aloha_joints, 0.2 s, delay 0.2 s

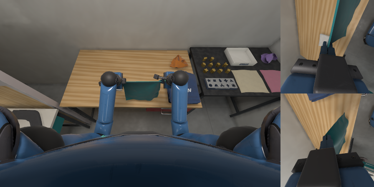R joints -6 2 130 6 -101 96, 497 -152 1131, 49 14 -86, -87 -1 -50, 3. L joints -13 2 129 -1 -100 -78, 496 121 1126, 50 -10 -86, -87 -1 -50, 7. Torso joints 836. Base. Head 0 63. Camera 94 0 1742, 46 0 -89, 0 -100 0
[-0.229, 0.032, 2.254, -0.012, -1.751, -1.369, 0.07, -0.101, 0.030, 2.272, 0.096, -1.771, 1.672, 0.03, 0.836, 0.000, 0.000, 0.000, 0.001, 1.098]

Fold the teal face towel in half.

[-0.224, -0.029, 2.224, 0.002, -1.716, -1.365, 0.00, -0.100, -0.028, 2.247, 0.097, -1.744, 1.667, 0.00, 0.836, 0.000, 0.000, 0.000, 0.002, 1.098]
